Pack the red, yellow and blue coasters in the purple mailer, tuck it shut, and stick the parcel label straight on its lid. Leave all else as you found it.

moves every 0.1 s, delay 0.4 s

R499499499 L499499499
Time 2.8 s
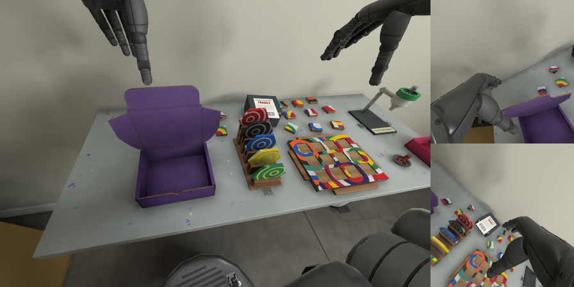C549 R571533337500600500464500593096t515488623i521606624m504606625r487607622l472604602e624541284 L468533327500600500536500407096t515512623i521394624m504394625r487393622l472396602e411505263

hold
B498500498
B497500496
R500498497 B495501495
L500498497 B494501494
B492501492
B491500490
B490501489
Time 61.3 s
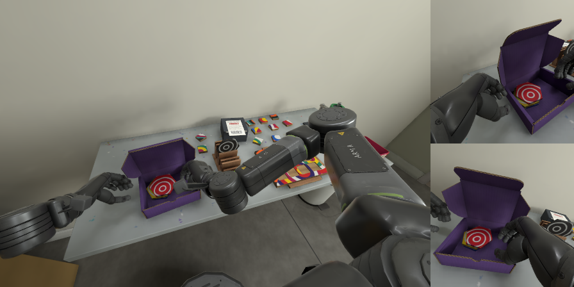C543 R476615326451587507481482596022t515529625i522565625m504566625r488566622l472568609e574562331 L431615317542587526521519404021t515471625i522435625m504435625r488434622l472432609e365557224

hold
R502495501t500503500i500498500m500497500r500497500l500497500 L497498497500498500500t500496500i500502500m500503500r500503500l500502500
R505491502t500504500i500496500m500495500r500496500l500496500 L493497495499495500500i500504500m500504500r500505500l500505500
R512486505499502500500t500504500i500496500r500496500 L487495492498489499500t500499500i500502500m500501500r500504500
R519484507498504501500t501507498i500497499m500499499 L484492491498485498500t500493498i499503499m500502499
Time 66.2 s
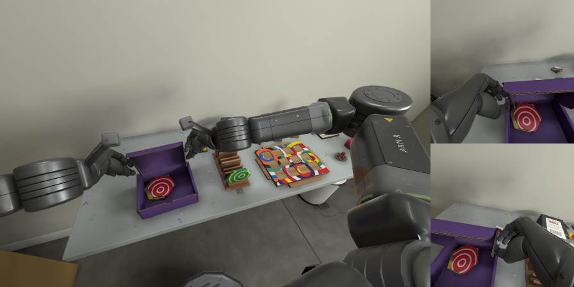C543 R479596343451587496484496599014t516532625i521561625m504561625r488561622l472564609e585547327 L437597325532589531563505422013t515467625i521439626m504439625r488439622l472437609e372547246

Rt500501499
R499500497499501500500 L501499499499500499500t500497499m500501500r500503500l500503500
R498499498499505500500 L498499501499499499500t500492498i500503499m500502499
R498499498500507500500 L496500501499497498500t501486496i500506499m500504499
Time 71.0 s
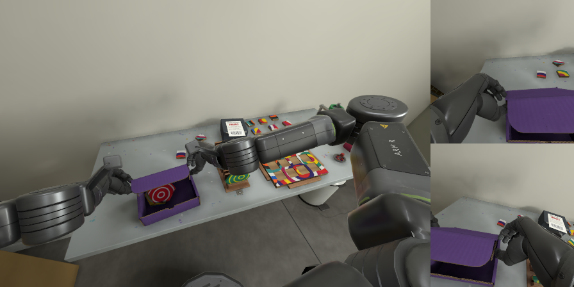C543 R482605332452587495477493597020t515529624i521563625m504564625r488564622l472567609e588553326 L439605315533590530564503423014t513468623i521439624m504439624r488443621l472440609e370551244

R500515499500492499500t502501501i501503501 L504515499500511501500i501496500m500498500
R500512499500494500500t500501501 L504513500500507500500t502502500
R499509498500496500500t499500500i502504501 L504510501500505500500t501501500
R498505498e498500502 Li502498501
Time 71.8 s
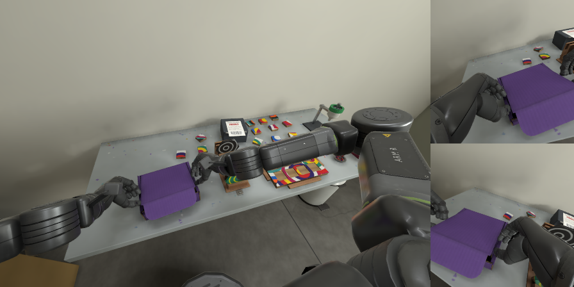C543 R484616332455589487461494592018t516530625i521562625m504564625r488564622l472567609e592557323 L440616313537591520541504409021t515472624i520436624m504436625r488434621l472433609e368556238

Li502498501
hold
R497495497499499500500 L503496500501502500500i502498501
R496488499498499500500t500498500i502505501m500502500r500502500l500501500 L501490501502503500500t500501500i502496501m500498500r500498500l500498500
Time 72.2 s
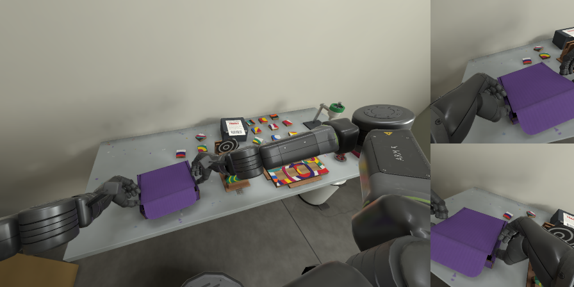C543 R485615331456589487461494592019t515530624i521564625m504564625r488564622l472567609e592556323 L440615313537591520541504409021t515472624i521435625m504435625r488434621l472433609e368554238

R495479504499496500500t500497500i501507501m500503500r500504500l500503500 L498481505502506501500t500502500i502495501m500497500l500497500
R495474510500493500500t500498500i501506501m500501500r500502500l500502500 L495475509501509501500t500501500m500498500r500499500l500498500
R498479517501493500500t500494500i501510500m500506500r500506500l500506500 L491472508500507501500t500506500i502490500m500494500r500494500l500494500
R501490523501496500500t500494500i501510500m500506500r500506500l500506500e502488498 L488472504500503502500i502490500
R496502533502498499500i500506499e493494504 L489465503499500506500i500494499
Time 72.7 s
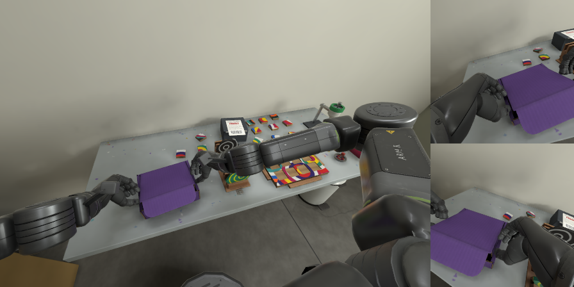C543 R484612332456589485461496592022t515529624i521566626m504565625r488565622l472567609e592554323 L439613313536591521539505408022t515472624i521434626m504435625r488433621l472432609e368554237

R485507542503498499500i499498500e478496512 L495454505498500510500i498501499
R476512546504498498500e468499517 L506451509497500513500i498504500
R472513548504499498500i499496500e461500518 L514454511497499514500i499503500
R467515539504499498500e459505517 L530467516497498514500
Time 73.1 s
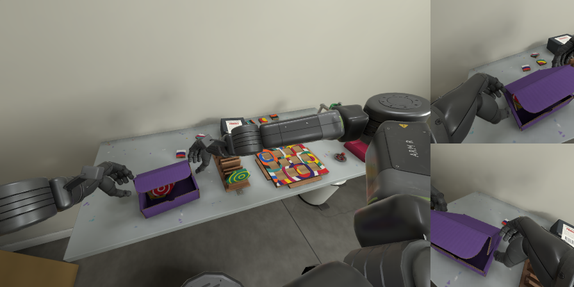C543 R483607342458589484454494588037t515522624i522577626m504572625r488573622l472574609e592548323 L435600316534592518533507406037t515478624i523424626m504428625r487427622l472426609e367545233

R464518525504499499500e458510515 L544485519497498514500
R468515512504499499500 L551496520497499514500
R477510506 L549499518497499512500e554476555
R488504501502500500500 L538500513498499509500
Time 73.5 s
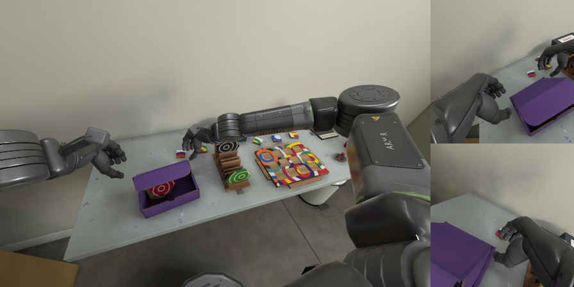C543 R474612358461591486451492587036t515521624i521573626m504572625r488573622l472575609e582547328 L438583319518597515532509406036t515478624i521427626m504428625r487427622l472426609e372533239

L525499508499500506500
L511499503
L503499500
hold
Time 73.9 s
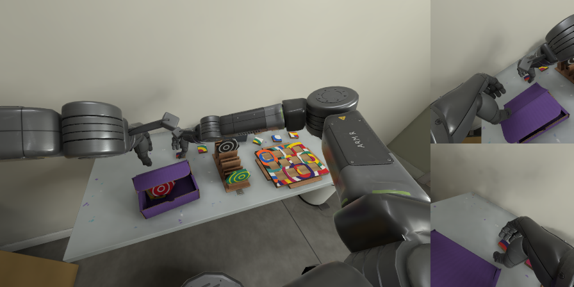C543 R463618364462592489450490586036t515521624i521573626m504572625r488573622l472575609e567551332 L456582327501599510532510406036t515478624i521427625m504428625r487427622l472426609e391522263

hold
hold
R500500499 L501502497
R499501499 L502506494
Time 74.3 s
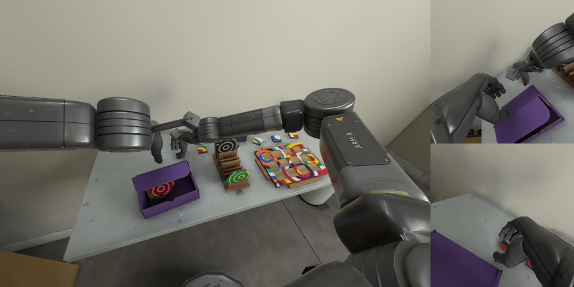C543 R462618364462592490450489586036t515521624i521573626m504572625r488573622l472575609e566551333 L460582329497599510532510406036t515478624i521427625m504428625r487427622l472426609e399519269

R496503499500499500500 L503512489500499500500
R495505498 L505517486
R495507498500499500500 L506521484502499501500
R494506498500499500500 L506523484504499502500
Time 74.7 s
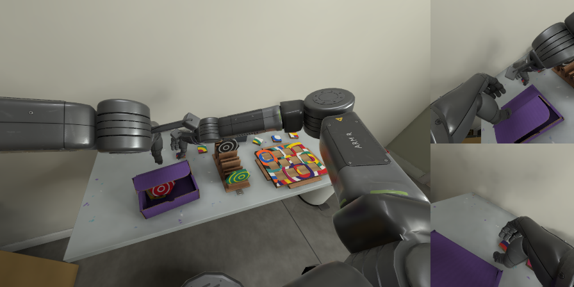C543 R462618364462592490450489586036t515521624i521573626m504572625r488573622l472575609e566552333 L461583328497599510532510406036t515478624i521427625m504428625r487427622l472426609e399519269

R489504495 L505523485508499503500
R485502492 L504522487511499504500
R482502490 L503518489511500504500
R483500489 L503515492509500503500
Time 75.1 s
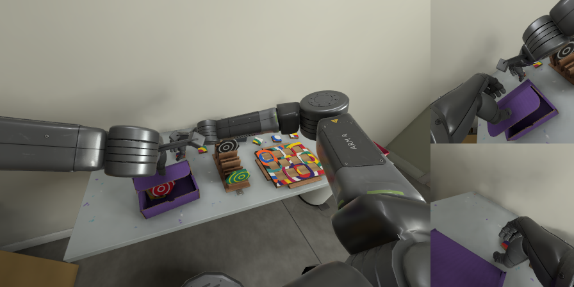C543 R460621363462592489448489585036t515521624i521573626m504572625r488573622l472575609e564554333 L463592323495599512533513407036t515478624i521427625m504428625r487427622l472426609e401523273

R490500488 L502513495509500503500
R497499489 L501514497509500503500
L499513501511500504500
L497512505511500504500
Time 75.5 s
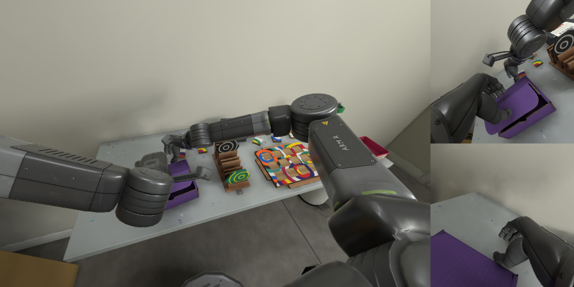C543 R454622361462592489448489585036t515521624i521573626m504572625r488573622l472575609e560555334 L464599319491596525533527409036t515479624i521427625m504428625r487427622l472426609e405526277

R500500498t501497500 L496512507509500504500
Rt501496500 L496514506506500502500t501496500
Rt501494501 L497515504t501494500
Rt501493501 L498515502t501497499i500496500m500496500r500496500l500496500
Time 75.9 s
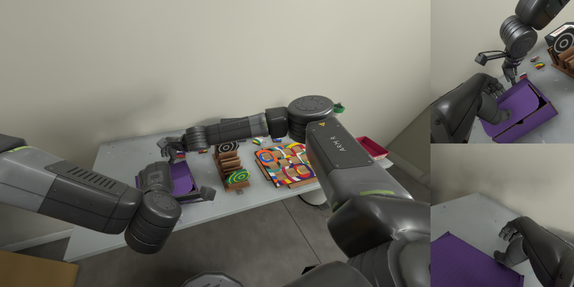C543 R452622358462592489448489585033t515524624i521573626m504572625r488573622l472575609e558557334 L464605320486591539531542414039t514482625i521427625m504428625r487427622l472426609e411532283

Rt501491501 L500514499t502496499
Rt501491501 L502512495500499500500
Rt501490501 L503510492495499498500
L503509491490500496500t502495500
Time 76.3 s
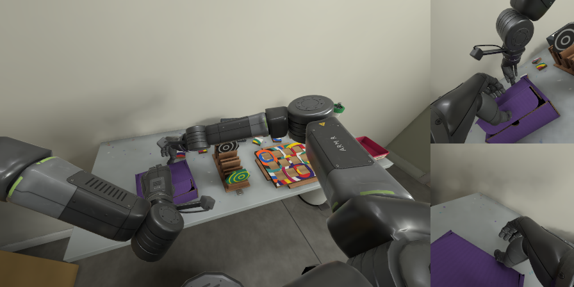C543 R452622358462592489448489585032t515526624i521573626m504572625r488573622l472575609e558557334 L463610321485589544530546416041t514484625i521427625m504428625r487427622l472425609e413535285

Rt501492500 L502510491486500495500t502496500
Rt500495500 L502512492486500495500
L501512495488500496500t501499500
Rt499500500 L501510497492500497500t500501500
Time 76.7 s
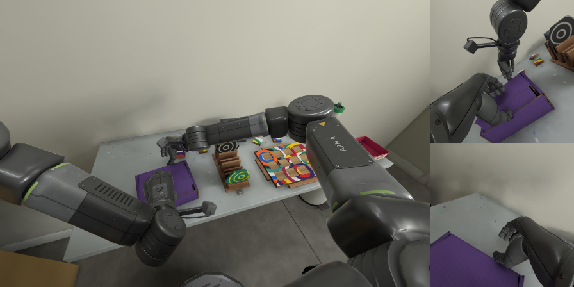C543 R452622358462592489448489585038t516520625i521573626m504572625r488573622l472575609e558556334 L464615318487592538531540414042t515481624i521424625m504424625r487423622l472422609e413539286

Rt499502500 L500506498
Rt499503500 Lt500502501
Rt500504500 L500502498499500500500
Rt500504500 Lt499502500m500503500
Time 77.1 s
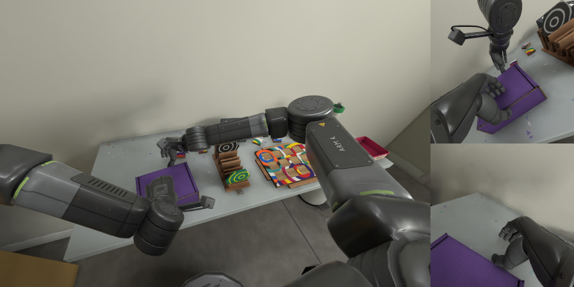C543 R452622358462592489448489585042t516515625i521573626m504572625r488573622l472575609e558557334 L465620316491597524533525409041t516479624i521423625m504422625r487423622l472422609e410540285

Li500501500
R499495499l500501500 L499498498t499497500i500505500m500505500r500504500l500503500
R499489500e500489500 L497493498
R501478502501500500500 L490483499500501498500m500505500
